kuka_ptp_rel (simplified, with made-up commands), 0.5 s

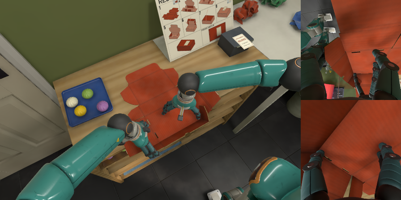R joints 90 17 -80 69 81 -79 15, 480 62 816, 1 0 -100, 56 83 1, 126, tips 0 -76 145, 12 75 147, -12 75 147. L joints 90 76 -102 109 -72 45 35, 418 228 831, -3 -34 -94, 100 -7 0, 108, tips 0 64 147, 12 -62 148, -12 -61 147. Torso joints 469. Base. Camera 217 269 1531, 46 -13 -88, -36 -93 -5

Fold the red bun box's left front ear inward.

R: PTP_REL {A1 -0.17, A2 -0.16, A3 -0.06, A4 -0.35, A5 -0.12, A6 0.17, A7 -0.20}
R: SET_thumb({thumb_x 0.0, thumb_y 1.6, thumb_z 1.0})
L: PTP_REL {A1 -8.55, A2 -1.09, A3 9.52, A4 -15.74, A5 25.30, A6 7.03, A7 -17.64}
L: GRIP(102.0)
L: SET_thumb({thumb_x 0.0, thumb_y 4.6, thumb_z -3.2})
L: SET_index({index_x 0.0, index_y -0.9, index_z -2.0})
L: SET_middle({middle_x 0.0, middle_y -10.5, middle_z -2.8})
